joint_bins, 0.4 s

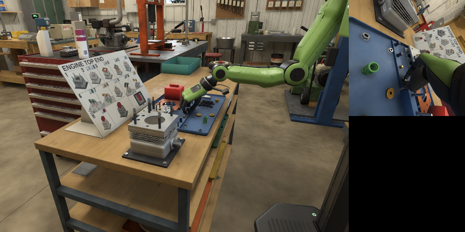R joints 19 -5 76 -50 -39, 624 -127 848, 25 -30 -92, 85 52 6, 0, tips 15 36 123, 16 57 124, 6 44 72, -10 40 63. Torso joints 801. Base. Camera 543 779 1240, 14 -90 -42, -99 -15 -1

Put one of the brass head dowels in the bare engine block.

130 128 128 124 136 23 128 123 129 128 132 129 128 128 129 128 128 129 128 128 128 128
